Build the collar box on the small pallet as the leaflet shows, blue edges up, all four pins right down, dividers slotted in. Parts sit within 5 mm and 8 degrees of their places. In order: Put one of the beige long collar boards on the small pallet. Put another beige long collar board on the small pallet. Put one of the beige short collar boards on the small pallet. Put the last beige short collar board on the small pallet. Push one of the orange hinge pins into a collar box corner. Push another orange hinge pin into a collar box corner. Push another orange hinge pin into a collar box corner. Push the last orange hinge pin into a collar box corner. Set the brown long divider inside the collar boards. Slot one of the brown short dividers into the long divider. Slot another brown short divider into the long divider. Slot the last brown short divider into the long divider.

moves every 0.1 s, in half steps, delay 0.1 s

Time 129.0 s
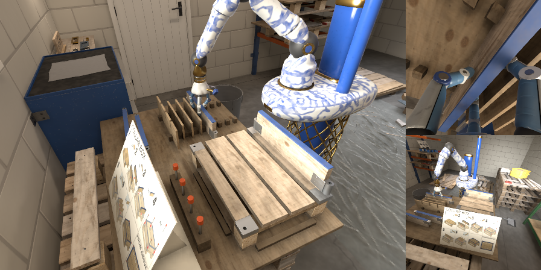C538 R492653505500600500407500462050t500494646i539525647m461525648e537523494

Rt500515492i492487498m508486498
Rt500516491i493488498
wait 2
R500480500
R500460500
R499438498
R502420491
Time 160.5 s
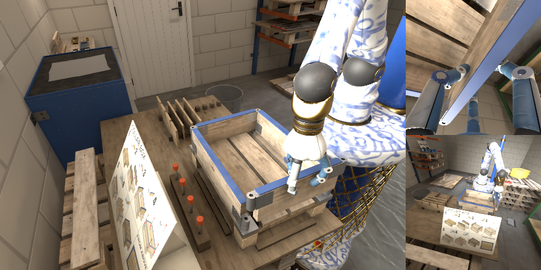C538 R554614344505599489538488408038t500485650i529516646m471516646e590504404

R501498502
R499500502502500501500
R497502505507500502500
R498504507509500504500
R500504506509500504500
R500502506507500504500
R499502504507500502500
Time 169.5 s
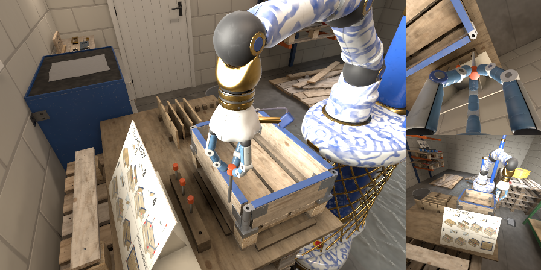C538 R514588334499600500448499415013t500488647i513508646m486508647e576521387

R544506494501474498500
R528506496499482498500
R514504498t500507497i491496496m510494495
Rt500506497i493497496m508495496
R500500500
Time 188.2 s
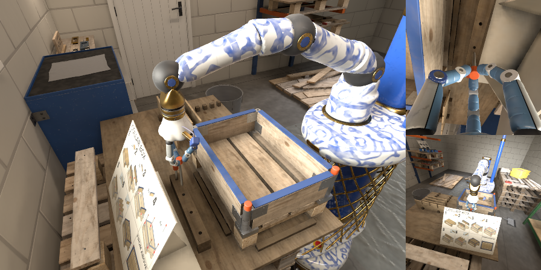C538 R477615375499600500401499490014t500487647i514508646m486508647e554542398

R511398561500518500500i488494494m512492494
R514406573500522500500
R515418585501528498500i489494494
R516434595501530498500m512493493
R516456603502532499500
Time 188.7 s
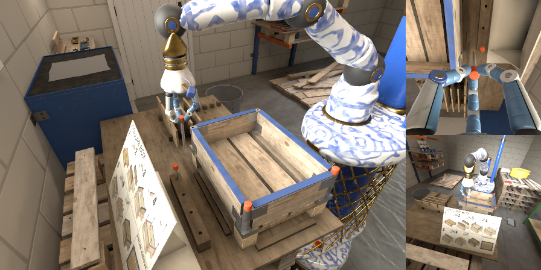C538 R481589396500600500401500513013t500487647i513508646m486507647e562525409

R517478605502532499500t500508496i491495495m511494494
R516500595501530498500t500509496i490494495
R512512580499526498500t500508496i491495495
R510514557500518500500t500507497i492495496m509494495
R506510536502512499500m509495496
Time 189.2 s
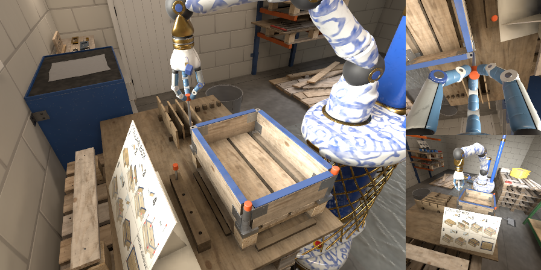C538 R485588418500600500407500537013t500487647i513508646m487508647e566518417

R502506516m509494495
Ri492496496m509495496
hold
hold
R502504501
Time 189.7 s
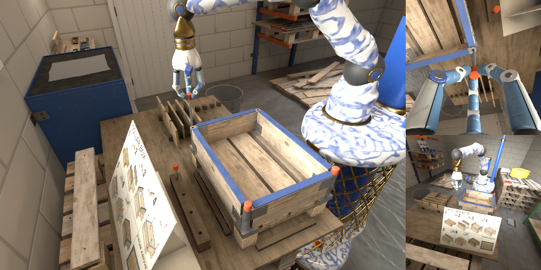C538 R485589421501600500408500539014t500487647i513508646m486508647e566518418

R502510501498500501500
R502510501
R502508501498500499500
R502504501
hold
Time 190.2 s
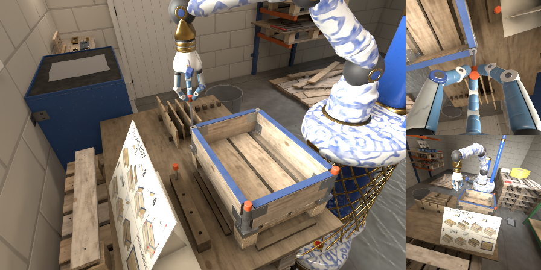C538 R486591421501600499408501539014t500487647i513508646m486508647e566518418

hold
R500500500
hold
R502504499
R502508499501500502500
R500514500
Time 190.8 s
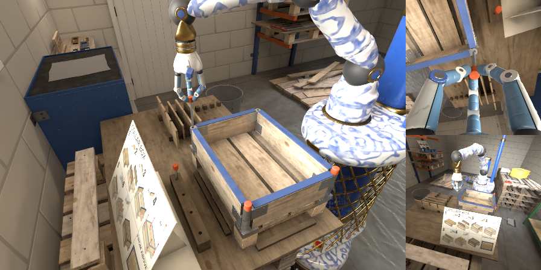C538 R486592421501600499408501539014t500487647i513508646m486508647e566518418

R500520500
R500528500
R500532500
R502538499
R500544500
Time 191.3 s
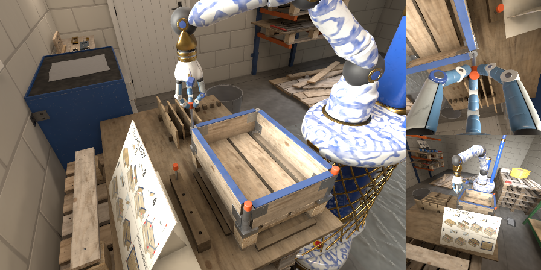C538 R486600421500600499408501539014t500487647i513508646m486508647e565519418

R500546500
R501546502
R502544501i492495496m510494495
R500544500
R500540500
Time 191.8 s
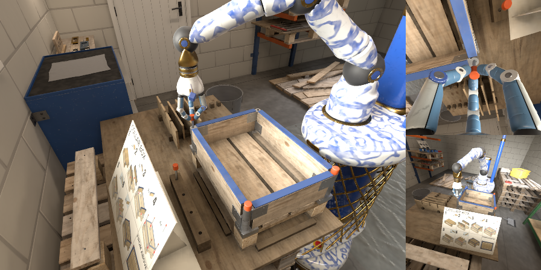C538 R486613421500600499408501539013t500487647i513508646m486508647e562522417

R500536500
R500526500
R500518500
hold
hold
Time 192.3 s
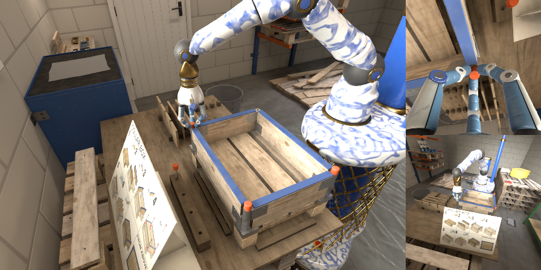C538 R486619421500600499408501539013t500487647i513508646m486508647e561524417

R500502500
hold
Rt500505498i493496497m508495496
Rt500502499i498499499m503498499
R500500500t500499500i501500500m499500500
R500498500t500498500i501500500m499501500
R500494500t500498500i501501500m498501500
R500482500t500497500i502501500m498501500
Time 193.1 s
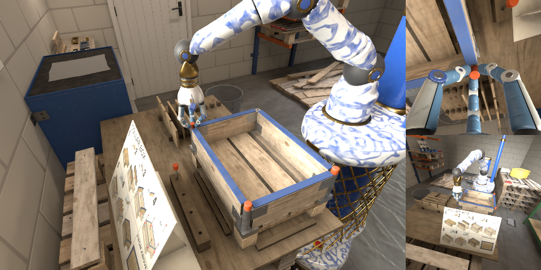C538 R486619421500600499408501539017t500485647i515509647m485509648e561524417

R500468500500498500500t500494500i505503500m496502500
R499468496500496500500t500490500i508504500m493504499
R495474489500494500500i506503500
R486480471500484500500
R476486451500474500500t500498500
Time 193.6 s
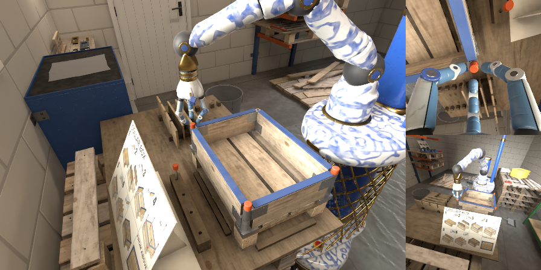C538 R485612419500600499406500535034t500475647i522513647m479512647e562523417

R466502431500462500500
R459518418500452500500
R457546412500450500500
R460568418501454502500
R469580432501462502500
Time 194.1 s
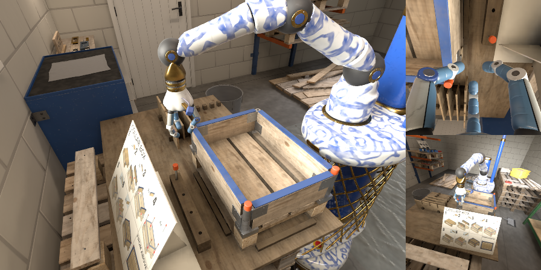C538 R476615402501600500400501502036t500474647i522513647m477513647e555534411

R476578453501472502500
R486562471499482502500
R491542484499492502500
R496522495
hold
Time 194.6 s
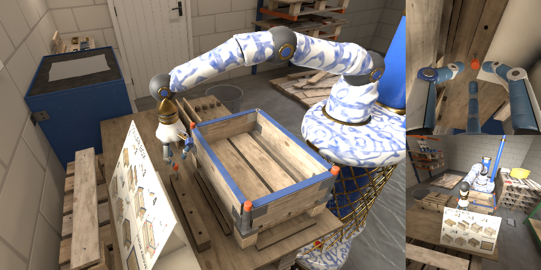C538 R471632390501600500402501479036t500474647i522513647m477513647e548551406

hold
hold
R500514500t500506500i495497500m504497500
R498528499
R498532499t500506500i495497500m504498500
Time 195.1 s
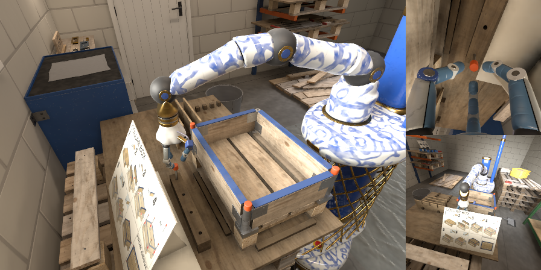C538 R471635390500600500402500479031t500477647i521512647m479512647e547553406

R498526501t500506500i495497500m505498500
R501516502t500506500i495497500m505498500
Rt500506500i495497500m505497500
Rt500506500i494497500m505497500
Rt500501500i498499500m502498500
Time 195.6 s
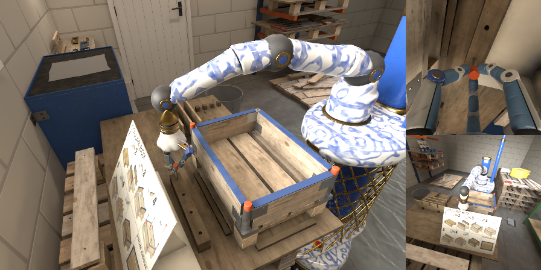C538 R470640390500600500402500479016t500486647i514508648m485509647e547555406

Rt500504498i494497497m505497498
Rt500507496i490494494m509495495
Rt500510495i488493492m512493493
Rt500509495
R500496500
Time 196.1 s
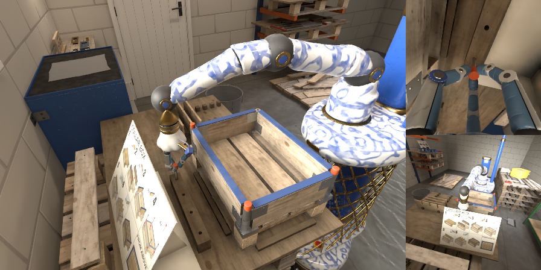C538 R470640390500600500402500479013t500487647i512507647m486508647e547555406

R500480500i489493494m511494494
R500458500
R500430500
R501406502
R505386505
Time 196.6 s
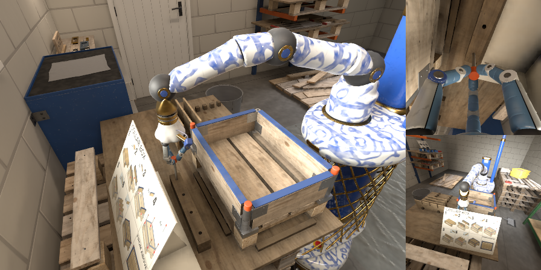C538 R470629390500600500402500479013t500487646i513507647m486508647e548551406

R511376509
R524374518
R539378527499502498500
R557388540
R570402551501502498500
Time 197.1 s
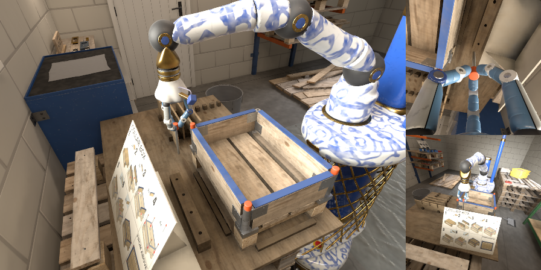C538 R476597395499600499402499480013t500487646i513507647m486508647e555534409

R586420561501502498500
R595438567499504498500
R601458574
R606474576501504498500
R607488578501504498500
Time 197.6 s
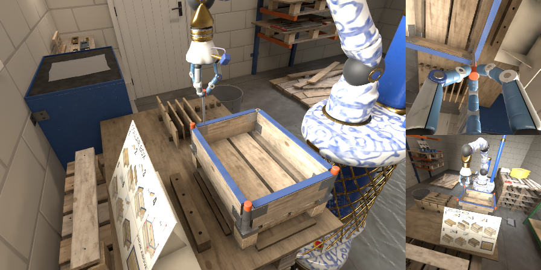C538 R503580413499600499401499483013t500487646i513507647m486508647e583505420

R609498578501504498500
R609510578501504498500
R609518578t500508496i489494494m512494493
R606524576501502498500
R604526575501504498500
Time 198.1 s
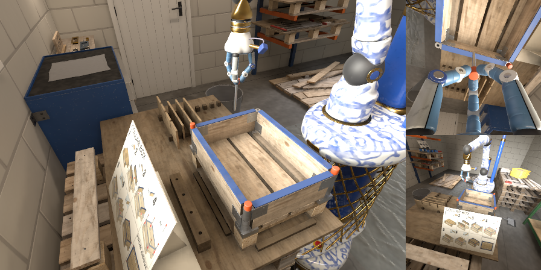C538 R531583433499600500401499486013t500487646i513507647m486508646e609495427

R593528567
R580526557
R557520540501502498500
R537514527
R518508514
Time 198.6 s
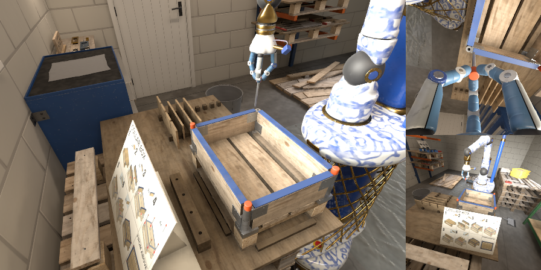C538 R549588446499600500401499488013t500487646i513507647m486508646e621493429

hold
hold
hold
R501506502499500498500
R502512501499500496500
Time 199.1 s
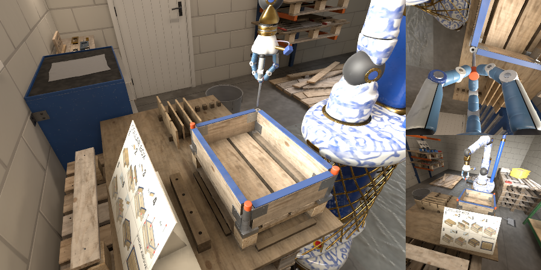C538 R550590447500600500401500488013t500487646i513507647m486508646e622493429

R502514501499500496500
R502512499499500496500
hold
hold
hold
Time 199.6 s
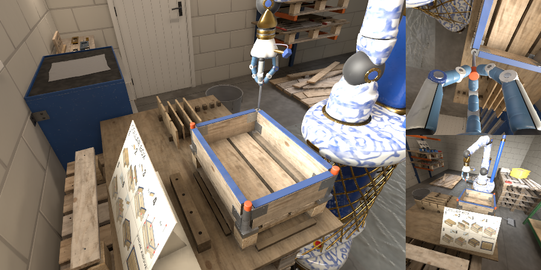C538 R551592447503600499401503488013t500487646i513507647m486508646e619493429

R500500500498500501500
R499504502
R501512502
R500518500
R500524500
R500530500
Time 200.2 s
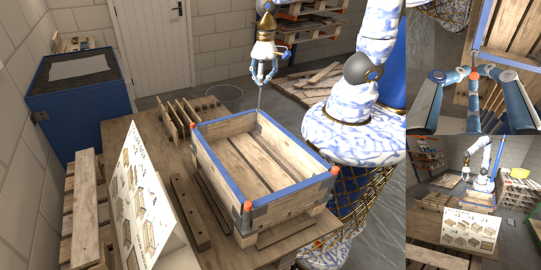C538 R551594447503600498401502488013t500487646i513507647m486508646e618493429

R500538500
R500544500
R500546500
R500546500
R500546500501500502500
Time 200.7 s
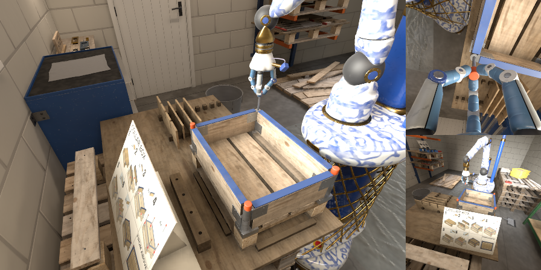C538 R551605447503600498401503488013t500487646i513507647m486508646e612494429

R500546500
R500542500
R500538500
R500530500
R500518500
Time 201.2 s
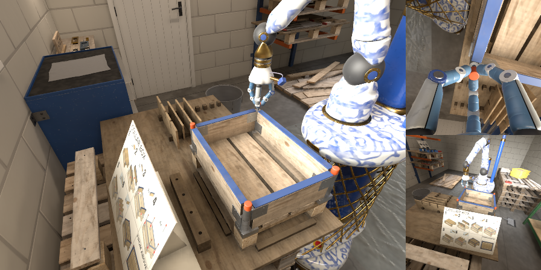C538 R550617447503600498401502487013t500487646i513507647m486508646e603496429

R501508502
hold
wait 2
Rt500504498i495497497m506497497
R502498499t500499500i500499500m501500500
R502496499i501500500m499500500
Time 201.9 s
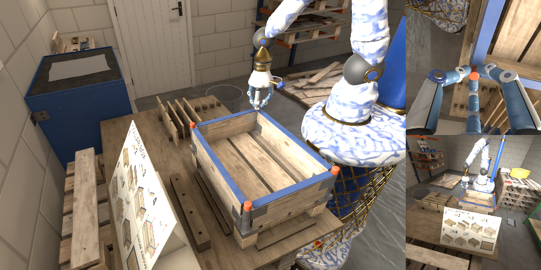C538 R550619447502600498401502488014t500486646i513508646m485509646e601497429

R499494498t500498500i501501500m499501500
R500482500t500498500i502501500m498501500
R499470502t500497500i502501500
R500464500t500491500i507504500m493504500
R498468501t500491500i508504500
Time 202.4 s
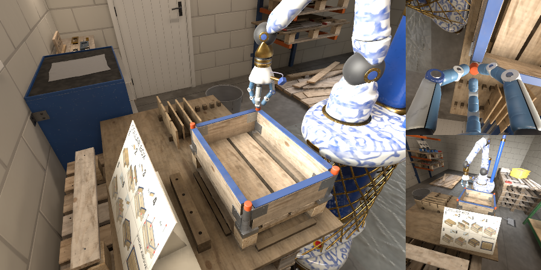C538 R551614447502600498401502488023t500481647i516509647m482510647e606495429

R500480500t500493500m495503500
R500492500m498501500
hold
hold
Rt500503500i503502500m497502500
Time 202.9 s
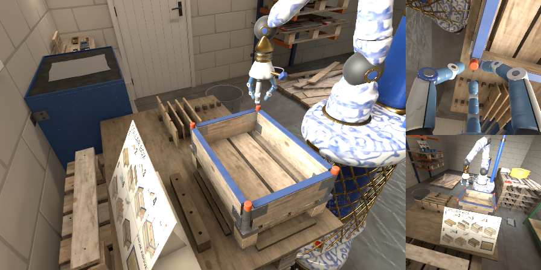C538 R550611447502600498401502488036t500475647i523513647m477513647e608495429

hold
Rm497502500
Ri503502500m497502500
Ri503502500m496502500
Ri503502500
Ri503502500
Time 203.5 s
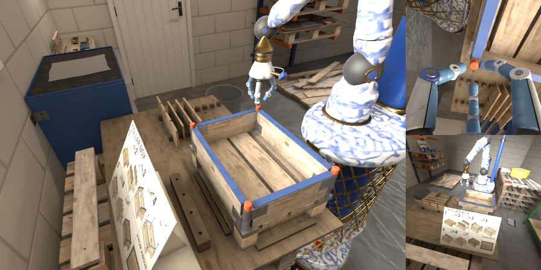C538 R550611447502600498401502488040t500478647i527515647m473516647e607495429

hold
hold
hold
B500494500
B500483500
B500472500
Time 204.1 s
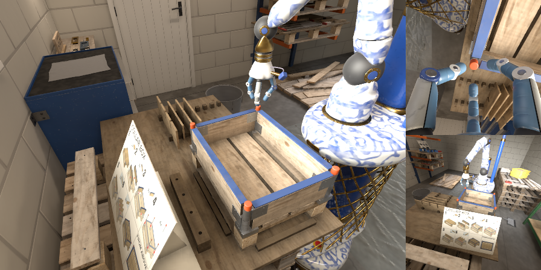C538 R550611447502600499401502488044t500477647i530517647m471517647e607495430

B499463501
B499456501
B499452501
B499452500
B499456500
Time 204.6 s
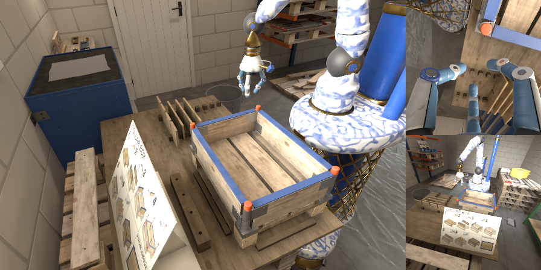C538 R542611469502600498401502487044t500477647i530517647m471517647e598495453

B500462500
B500472501
B500483501
hold
hold
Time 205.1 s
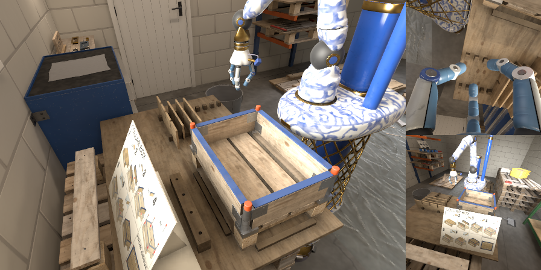C538 R537611482502600498401502487044t500477647i530517647m471517647e594495464

hold
hold
R484506500500498500500
R466512497501498502500
R443520497501496502500
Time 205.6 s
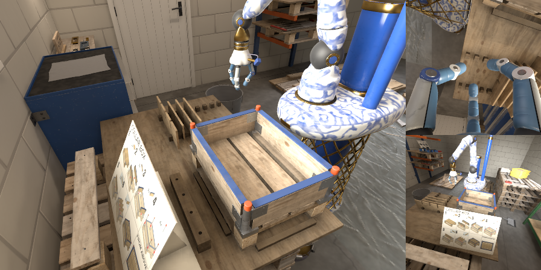C538 R534612482502600498401502487044t500477647i530517647m471517647e590496465

R427526498499492504500
R406534497499490504500
R393538496499490504500
R387540496500492506500
R387538496500490506500
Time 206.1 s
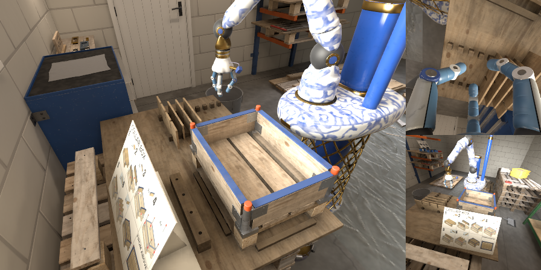C538 R511620481500600498402500479044t500477647i530517647m471517647e568505465

R387536496500490506500
R385536497500490508500
R383536497500490508500
R383536497500490506500
R385534497500490506500
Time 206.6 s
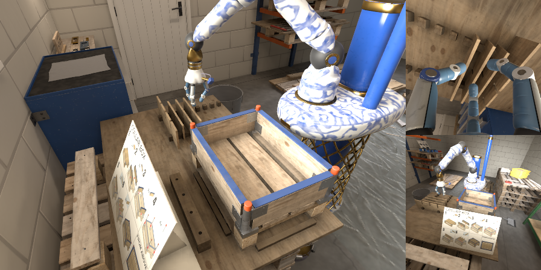C538 R481630481497600498404496471044t500477647i530517647m471517647e547524466

R389532498498490509500
R404526498498492509500
R418522498500494506500
R439516498499494504500
R460510499499496504500
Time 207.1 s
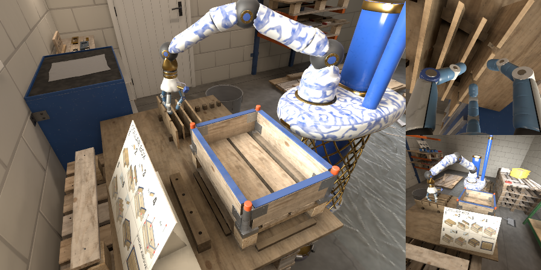C538 R456637480494600497407493464044t500477647i530517647m471517647e534546469

R480504502
hold
hold
hold
R501510502
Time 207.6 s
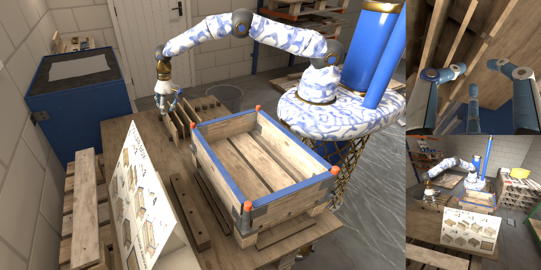C538 R452638480492600496408491463044t500477647i530517647m471517647e533548469

R499522502
R499534502
R500536500
R502530499
R500522500
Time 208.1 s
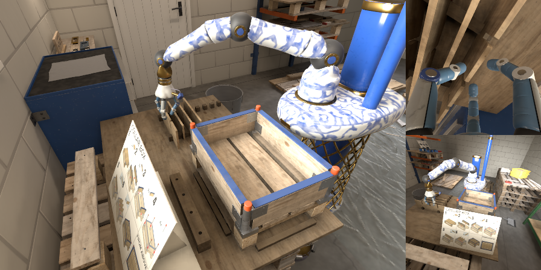C538 R452645480492600496408491463044t500477647i530517647m471517647e531553469

R500512500
hold
hold
hold
Rt500517497i491494501m509495501
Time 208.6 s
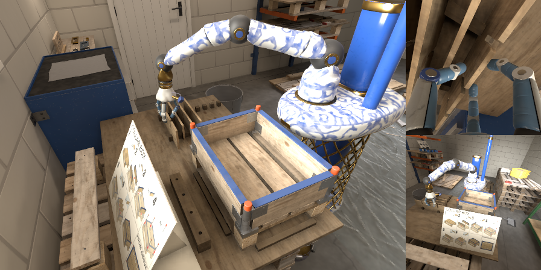C538 R452648480492600496408491463044t500477647i530517647m471517647e531554470

hold
Rt500517497i490494501m510494501
Rt500511497i488493499m511493499
Rt500516494i488493498m511492498
Rt500519491i487491496m512490496
